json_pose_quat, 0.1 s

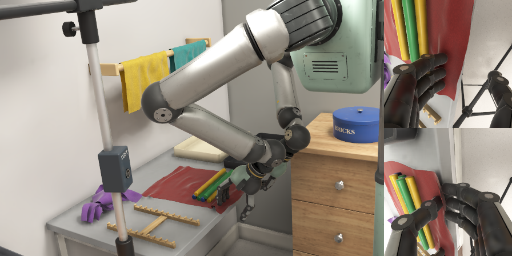R 345 -63 766, 65 2 -76, -76 1 -65, 1, tips 0 -15 146, 23 1 142, 0 4 143, -23 1 142. L 358 97 776, 65 1 -76, -76 -1 -65, 62, tips 0 69 145, 23 -10 147, 0 -10 147, -23 -10 147. Base. Camera -245 1092 1393, 55 -78 -31, -83 -55 -9
{"right": {"position": [0.345, -0.063, 0.766], "rotation": [0.250, -0.664, 0.663, -0.239], "gripper": 0.001, "thumb": [0.000, -0.015, 0.146], "index": [0.023, 0.001, 0.142], "middle": [0.000, 0.004, 0.143], "ring": [-0.023, 0.001, 0.142]}, "left": {"position": [0.358, 0.097, 0.776], "rotation": [0.245, -0.669, 0.658, -0.244], "gripper": 0.062, "thumb": [0.000, 0.069, 0.145], "index": [0.023, -0.010, 0.147], "middle": [0.000, -0.010, 0.147], "ring": [-0.023, -0.010, 0.147]}, "base": [0.000, 0.000, 0.000]}

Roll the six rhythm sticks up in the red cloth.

{"right": {"rotation": [0.250, -0.664, 0.663, -0.238], "gripper": 0.000, "thumb": [0.000, -0.012, 0.145], "index": [0.023, 0.000, 0.142], "middle": [0.000, 0.000, 0.141], "ring": [-0.023, 0.001, 0.141]}, "left": {"position": [0.359, 0.097, 0.772], "rotation": [0.245, -0.668, 0.659, -0.244], "index": [0.023, -0.009, 0.146], "middle": [0.000, -0.009, 0.147], "ring": [-0.023, -0.009, 0.146]}}
